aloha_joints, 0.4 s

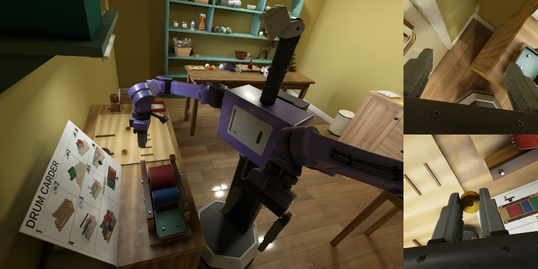R joints 83 61 111 111 43 130 -140, 473 -258 163, 3 0 -100, 61 79 2, 24. L joints 153 65 54 120 69 94 23, 490 270 295, 50 1 -87, 3 -100 0, 94. Torso joints 760. Base. Camera 754 355 698, -58 -57 -58, -76 64 13
[2.663, 1.140, 0.939, 2.100, 1.212, 1.649, 0.405, 1.00, 1.441, 1.064, 1.938, 1.942, 0.752, 2.275, -2.441, 0.26, 0.760, 0.000, 0.000, 0.000]

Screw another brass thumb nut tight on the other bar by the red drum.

[2.658, 1.145, 0.936, 2.108, 1.207, 1.641, 0.413, 1.00, 1.422, 0.884, 1.896, 1.819, 0.714, 2.261, -2.644, 0.18, 0.764, 0.000, 0.000, 0.000]
